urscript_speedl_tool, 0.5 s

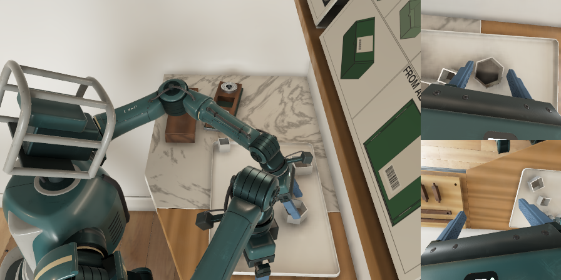R 75 739 501, 0 100 0, -27 0 96, 110. L 239 933 823, 48 87 -13, -22 -2 -98, 71. Base. Camera 986, 0 65 76, 100 0 0

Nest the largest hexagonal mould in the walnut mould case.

speedl(in_tool([0.000, 0.000, 0.000, 0.00, 0.00, 0.00]), a=5) # right
rq_move(0) # right
speedl(in_tool([-0.011, -0.003, 0.015, 0.02, 0.00, -0.01]), a=5) # left
rq_move(91) # left
set_base([0.000, 0.000, 0.000])
